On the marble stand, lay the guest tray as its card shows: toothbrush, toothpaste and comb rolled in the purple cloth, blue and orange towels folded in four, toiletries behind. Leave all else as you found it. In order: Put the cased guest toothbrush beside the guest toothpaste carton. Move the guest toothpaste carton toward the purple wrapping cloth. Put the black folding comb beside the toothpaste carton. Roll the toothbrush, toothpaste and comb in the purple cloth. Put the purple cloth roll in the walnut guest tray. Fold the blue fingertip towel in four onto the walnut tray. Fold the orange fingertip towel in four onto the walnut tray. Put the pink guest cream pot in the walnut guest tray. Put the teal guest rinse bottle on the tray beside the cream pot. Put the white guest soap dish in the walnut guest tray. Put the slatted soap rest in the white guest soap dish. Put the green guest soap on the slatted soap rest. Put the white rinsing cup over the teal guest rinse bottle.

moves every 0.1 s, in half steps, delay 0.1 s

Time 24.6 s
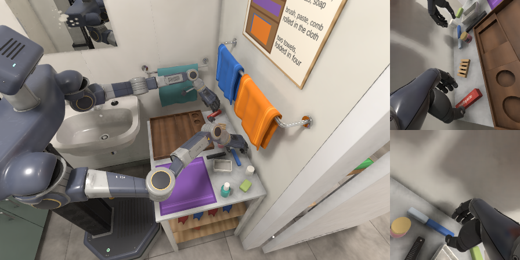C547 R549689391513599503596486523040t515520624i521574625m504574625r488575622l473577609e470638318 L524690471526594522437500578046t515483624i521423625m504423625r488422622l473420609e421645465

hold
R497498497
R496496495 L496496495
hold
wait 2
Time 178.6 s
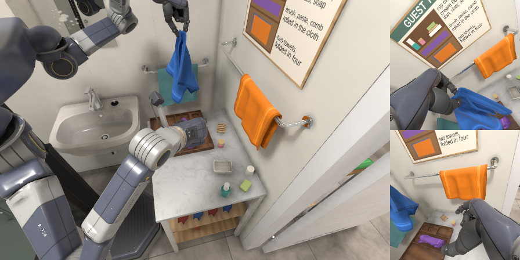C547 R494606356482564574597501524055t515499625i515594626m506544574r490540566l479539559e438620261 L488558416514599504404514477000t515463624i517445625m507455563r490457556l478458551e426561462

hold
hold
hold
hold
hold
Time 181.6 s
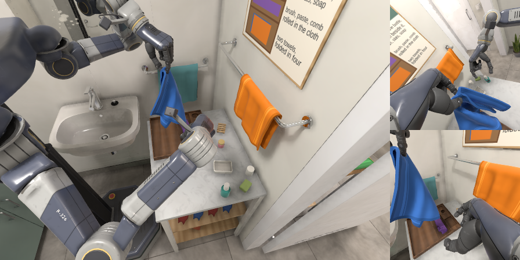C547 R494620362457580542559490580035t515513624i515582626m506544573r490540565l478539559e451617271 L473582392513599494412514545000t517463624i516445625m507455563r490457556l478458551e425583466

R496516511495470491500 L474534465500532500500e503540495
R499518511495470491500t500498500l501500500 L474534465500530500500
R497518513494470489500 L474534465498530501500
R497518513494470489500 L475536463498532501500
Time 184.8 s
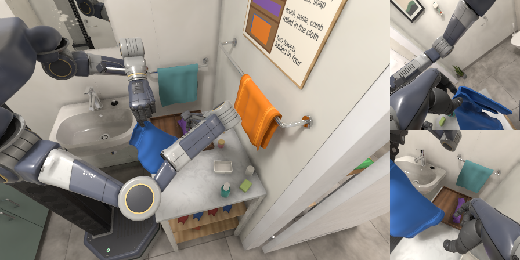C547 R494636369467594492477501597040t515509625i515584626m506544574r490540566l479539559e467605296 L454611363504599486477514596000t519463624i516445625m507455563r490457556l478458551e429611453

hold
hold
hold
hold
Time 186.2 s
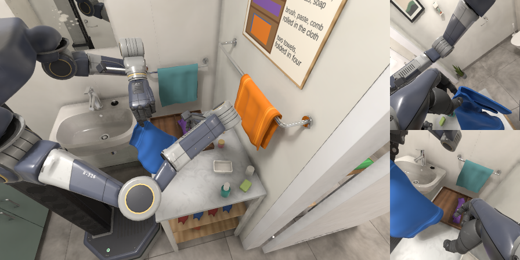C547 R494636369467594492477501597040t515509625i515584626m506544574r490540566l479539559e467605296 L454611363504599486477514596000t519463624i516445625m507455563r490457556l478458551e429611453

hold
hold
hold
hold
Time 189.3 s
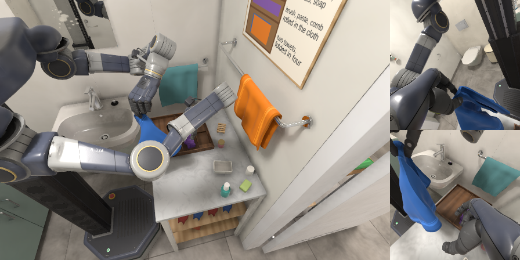C547 R491639378474592470452515586047t515505625i515589626m506544574r490540566l479539559e470598315 L452611372493599488552514584000t519463624i516445625m507455563r490457556l478458551e434605450

R464516503493486485500
R460518504495486484500
R461518503495488484500e500506490
R467514501496490488500e499504493
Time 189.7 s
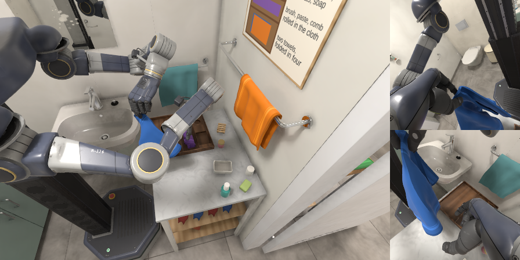C547 R484643379488592463445525580047t515505625i515589626m506544574r490540566l479539559e469600313 L452611372493599488552514584000t519463624i516445625m507455563r490457556l478458551e434605450

R477510500497492493500e499500496
R487506500
hold
hold
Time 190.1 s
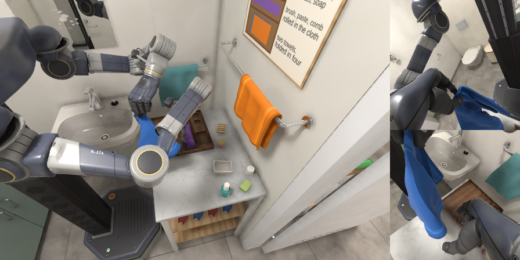C547 R481645379494592461443529577047t515505625i515589626m506544574r490540566l479539559e469600312 L452611372493599488552514584000t519463624i516445625m507455563r490457556l478458551e434605450

hold
hold
hold
R497498500
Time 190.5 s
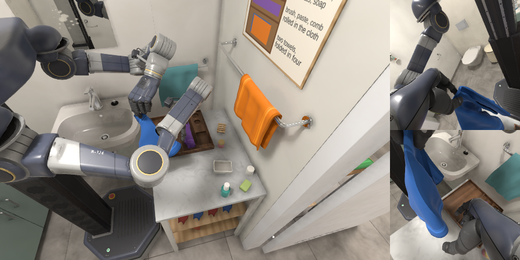C547 R481645379494592461443529577047t515505625i515589626m506544574r490540566l479539559e469600312 L452611372493599488552514584000t519463624i516445625m507455563r490457556l478458551e434605450

hold
hold
hold
hold
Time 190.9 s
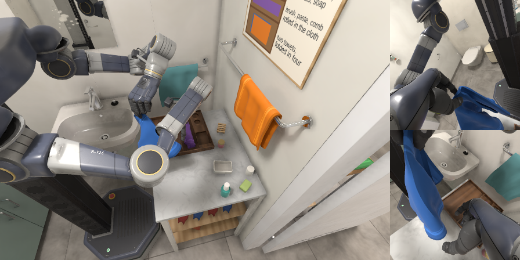C547 R481645379494592461443529577047t515505625i515589626m506544574r490540566l479539559e469600312 L452611372493599488552514584000t519463624i516445625m507455563r490457556l478458551e434605450

hold
hold
hold
hold
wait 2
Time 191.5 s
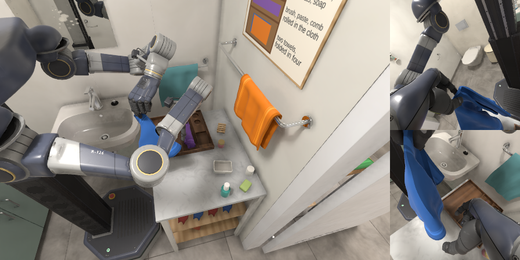C547 R481645379494592461443529577047t515505625i515589626m506544574r490540566l479539559e469600312 L452611372493599488552514584000t519463624i516445625m507455563r490457556l478458551e434605450

hold
hold
hold
hold
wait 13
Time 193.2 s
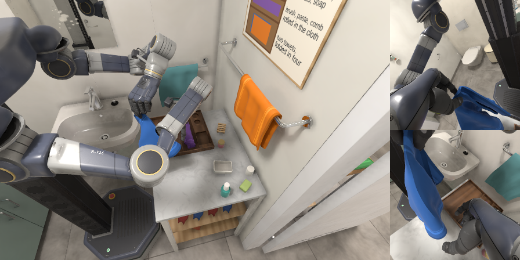C547 R481645379494592461443529577047t515505625i515589626m506544574r490540566l479539559e469600312 L452611372493599488552514584000t519463624i516445625m507455563r490457556l478458551e434605450

hold
hold
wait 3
R499500493503506500500
R500504484504510505500
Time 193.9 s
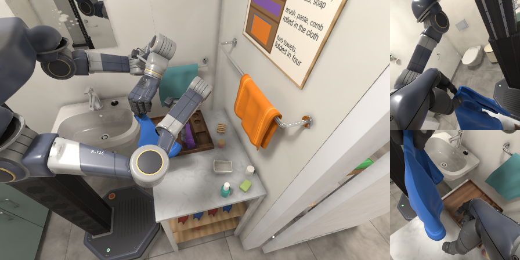C547 R481645379494592461443529577047t515505625i515589626m506544574r490540566l479539559e469601311 L452611372493599488552514584000t519463624i516445625m507455563r490457556l478458551e434605450

R501508476506516508500
R500510472506518508500
R497514474505516506500
R494516479505512506500
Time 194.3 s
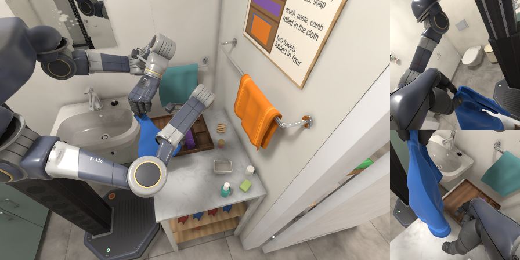C547 R481647374485593466452523585047t515505625i515589626m506544574r490540566l479539559e468605304 L452611372493599488552514584000t519463624i516445625m507455563r490457556l478458551e434605450

R489518486
R484520490
R482522494
R482522494
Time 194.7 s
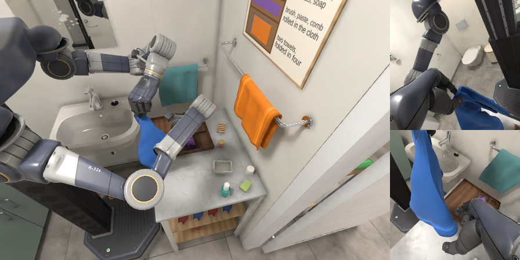C547 R479651372482593469455520587047t515505625i515589626m506544574r490540566l479539559e466609300 L452611372493599488552514584000t519463624i516445625m507455563r490457556l478458551e434605450

R485518494
R487512497
R492506499
hold
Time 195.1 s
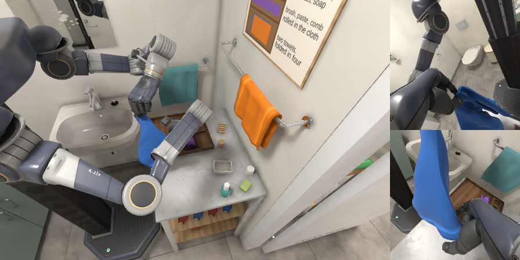C547 R476655371482593469454520587047t515505625i515589626m506544574r490540566l479539559e465612299 L452611372493599488552514584000t519463624i516445625m507455563r490457556l478458551e434605450

hold
hold
hold
hold
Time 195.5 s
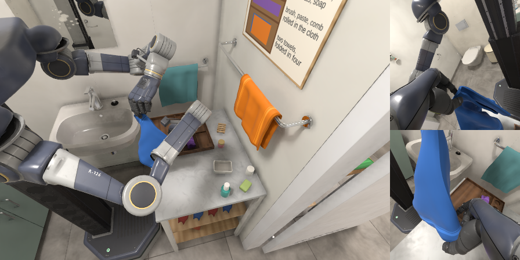C547 R476655371482593468454520587047t515505625i515589626m506544574r490540566l479539559e465612299 L452611372493599488552514584000t519463624i516445625m507455563r490457556l478458551e434605450

hold
hold
hold
hold
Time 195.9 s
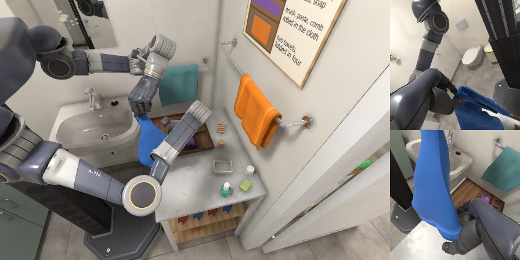C547 R476655371482593468454520587047t515505625i515589626m506544574r490540566l479539559e465612299 L452611372493599488552514584000t519463624i516445625m507455563r490457556l478458551e434605450

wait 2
Rt500504500i500498500
hold
Rt500504500
Rt500503500i500498500
Rt500503500i500498500
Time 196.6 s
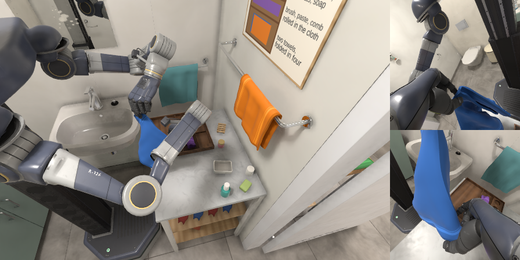C547 R476655371482593468454520587040t515510625i515586626m506544574r490540566l479539559e465612299 L452611372493599488552514584000t519463624i516445625m507455563r490457556l478458551e434605450

Rt500503500i500498500
Rt500503500i500498500
Rt500503500i500497500
Rt500503500
Rt500503500i500497500
Rt500503500i500497500
Rt500503500i500496500
Rt500503500i500495500
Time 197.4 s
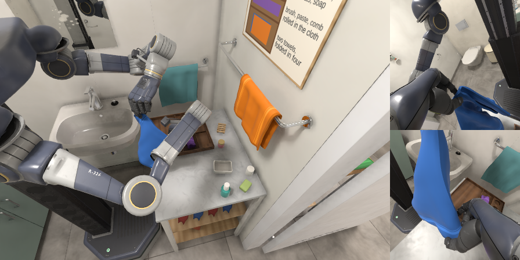C547 R476655371482593468454520587031t515516625i515580626m506544574r490540566l479539559e465612299 L452611372493599488552514584000t519463624i516445625m507455563r490457556l478458551e434605450

Rt500504500i500495500
Rt500504500i500494500
Rt500504500i500493500
Rt500504500i500493500
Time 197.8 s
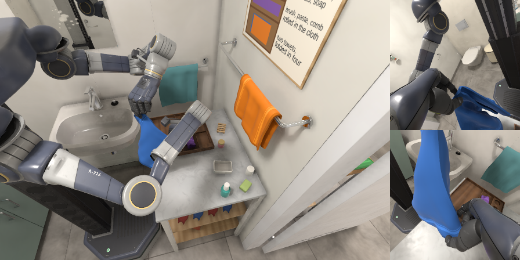C547 R476655371482593468454520587024t515520625i515573626m506544574r490540566l479539559e465612299 L452611372493599488552514584000t519463624i516445625m507455563r490457556l478458551e434605450

Rt500504500i500493500
Rt500505500i500493500
Rt500505500i500493500
Rt500505500i500492500
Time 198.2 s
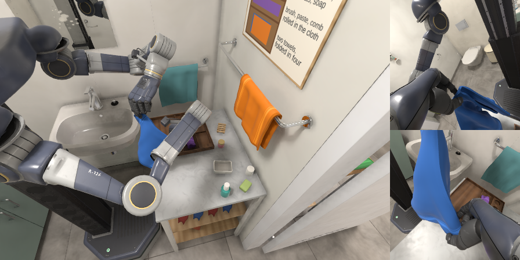C547 R476655371482593468454520587014t515525625i515565626m506544574r490540566l479539559e465612299 L452611372493599488552514584000t519463624i516445625m507455563r490457556l478458551e434605450

Rt500505500i501492500
Rt500505500i501492500
Rt500505499i501492499
Rt500506500i501492499
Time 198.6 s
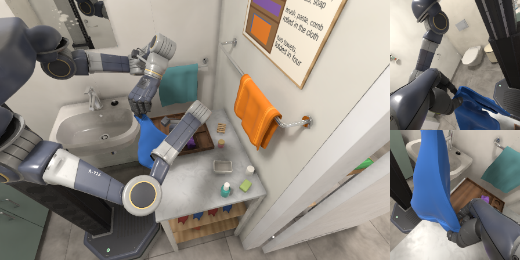C547 R476655371482593468454520587004t515531625i516555626m506544574r490540566l479539559e465612299 L452611372493599488552514584000t519463624i516445625m507455563r490457556l478458551e434605450

Rt500505500i501493499
Rt500505500i501494499
Rt500507499i501494498
Rt500506498
